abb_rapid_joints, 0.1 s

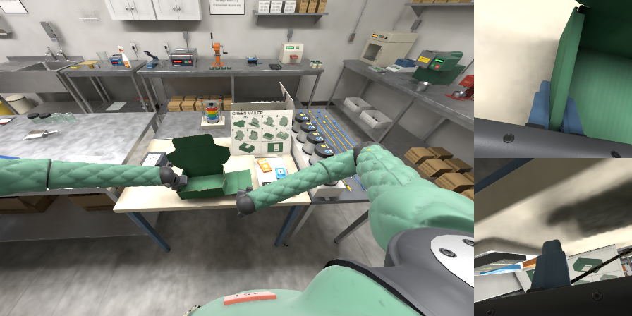R joints 63 47 -110 125 5 -95 -56, 603 -227 32, 68 -34 -65, 47 88 3, 0. L joints 86 38 -124 106 45 -40 -98, 753 119 25, 39 -23 -89, -23 -96 14, 9. Torso joints 805. Base. Camera 142 -23 768, 69 -20 -69, -27 -96 0
T_ROB_R: MoveAbsJ [62.6,47.4,-110.4,124.8,5.1,-94.9,-56.2], vmax, fine, tool0;
T_ROB_R: g_MoveTo 0.0;
T_ROB_L: MoveAbsJ [85.8,37.7,-123.8,105.7,45.5,-39.9,-97.9], vmax, fine, tool0;
T_ROB_L: g_MoveTo 9.2;
Set_torso [804.7];
Set_base [0.0,0.0,0.0];

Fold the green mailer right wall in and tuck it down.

T_ROB_R: MoveAbsJ [64.1,49.5,-107.7,129.0,5.3,-89.4,-55.4], vmax, fine, tool0;
T_ROB_L: MoveAbsJ [85.0,36.5,-123.8,105.9,40.9,-44.4,-95.5], vmax, fine, tool0;
T_ROB_L: g_MoveTo 7.0;
Set_base [0.1,0.1,0.0];
